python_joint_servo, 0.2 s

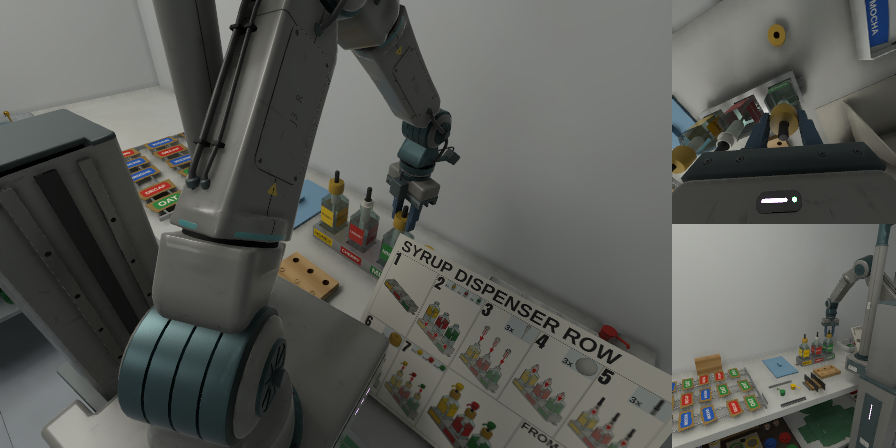R joints -109 38 -27 103 24 44 9, 64 511 181, 0 1 -100, 88 -48 0, 39. Torso joints 603. Base. Camera 222 -78 648, -37 67 -64, 84 53 6
arm.servo_j([-1.911, 0.664, -0.466, 1.805, 0.413, 0.763, 0.157])
arm.gripper.move(0.039)
torso.move(0.603)
base.move(0.000, 0.000, 0.000)

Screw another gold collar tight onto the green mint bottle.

arm.servo_j([-1.968, 0.690, -0.548, 1.800, 0.489, 0.790, 0.590])
arm.gripper.move(0.029)
